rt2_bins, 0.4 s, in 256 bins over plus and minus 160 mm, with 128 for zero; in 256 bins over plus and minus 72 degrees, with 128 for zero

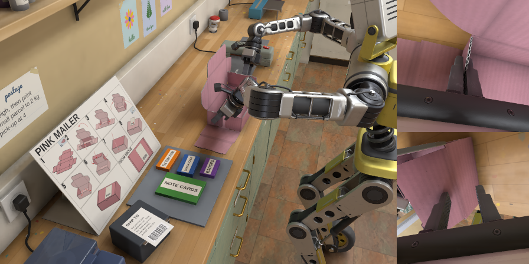R 492 -109 92, 1 57 -82, -1 -82 -57, 40. L 533 128 34, 59 -1 -81, 0 -100 0, 2. Base. Camera 132 1244 862, 31 -74 -60, -92 -39 0

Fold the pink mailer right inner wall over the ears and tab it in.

0 130 153 115 117 123 127 128 128 128 128 128 128 128 255 128 128 128
